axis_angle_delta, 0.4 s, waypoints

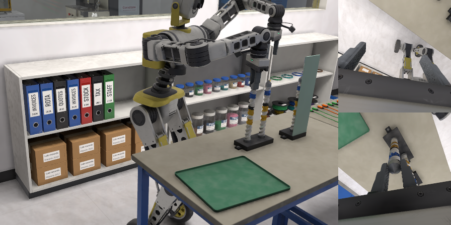R 462 -76 279, 0 0 -100, -76 64 0, 24. L 378 317 332, 0 0 -100, 0 -100 0, 110. Base. Camera 1030 -1572 741, -51 78 -36, 83 56 4

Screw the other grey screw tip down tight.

right rotation: 0.00 0.00 -1.00 29.0; gripper: 0.0
left position: 0.0 0.0 0.0
base: 0.0 0.0 0.0
